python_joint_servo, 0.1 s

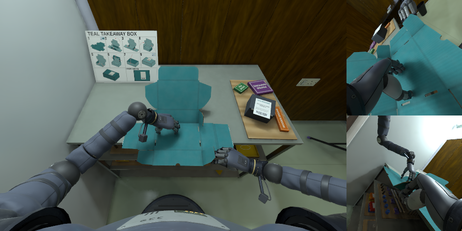R joints 14 70 -73 102 14 38 22, 325 -184 809, 27 63 -73, 28 68 68, 0, tips 10 41 121, 21 46 124, 4 51 126, -12 51 122, -27 53 109. L joints 28 24 -45 97 57 -68 -45, 469 31 817, 13 1 -99, -7 100 0, 65, tips 14 -9 124, 20 -90 125, 4 -88 125, -12 -90 121, -28 -91 108. Torso joints 736. Base. Head 0 54. Camera 120 -1 1438, 59 0 -81, 0 -100 0
right.servo_j([0.250, 1.216, -1.277, 1.788, 0.243, 0.672, 0.378])
right.gripper.move(0.000)
right.move_thumb(0.010, 0.041, 0.121)
right.move_index(0.021, 0.046, 0.124)
right.move_middle(0.004, 0.051, 0.126)
right.move_ring(-0.012, 0.051, 0.122)
right.move_little(-0.027, 0.053, 0.109)
left.servo_j([0.491, 0.417, -0.792, 1.699, 0.987, -1.186, -0.793])
left.gripper.move(0.065)
left.move_thumb(0.014, -0.009, 0.124)
left.move_index(0.020, -0.090, 0.125)
left.move_middle(0.004, -0.088, 0.125)
left.move_ring(-0.012, -0.090, 0.121)
left.move_little(-0.028, -0.091, 0.108)
torso.move(0.736)
base.move(0.000, 0.000, 0.000)
head.move(0.000, 0.943)

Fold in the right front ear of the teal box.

right.servo_j([0.300, 1.261, -1.281, 1.923, 0.223, 0.518, 0.437])
right.move_thumb(0.011, 0.041, 0.121)
right.move_index(0.021, 0.048, 0.125)
right.move_middle(0.004, 0.050, 0.125)
left.servo_j([0.483, 0.418, -0.795, 1.675, 0.986, -1.176, -0.808])
left.gripper.move(0.068)
left.move_thumb(0.015, -0.005, 0.125)
left.move_index(0.021, -0.088, 0.125)
left.move_ring(-0.012, -0.091, 0.121)
left.move_little(-0.028, -0.092, 0.109)
